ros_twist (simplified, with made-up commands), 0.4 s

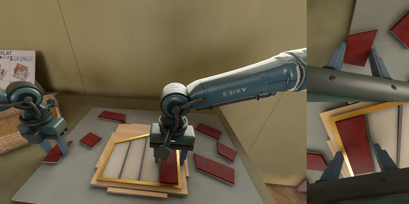R 366 -51 44, 0 0 -100, 11 99 0, 63. L 416 322 31, 0 0 -100, -6 -100 0, 48. Base. Camera 119 -1 397, 85 -1 -52, -1 -100 0

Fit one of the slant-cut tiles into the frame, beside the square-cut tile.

right_twist: {linear: {x: 0.009, y: -0.044, z: 0.071}, angular: {x: 0.00, y: 0.00, z: -0.50}}
right_gripper: {position: 0.063}
left_twist: {linear: {x: 0.011, y: -0.073, z: 0.091}, angular: {x: 0.00, y: 0.00, z: 0.00}}
left_gripper: {position: 0.040}
cmd_vel: {linear: {x: 0.000, y: 0.000}, angular: {z: 0.000}}
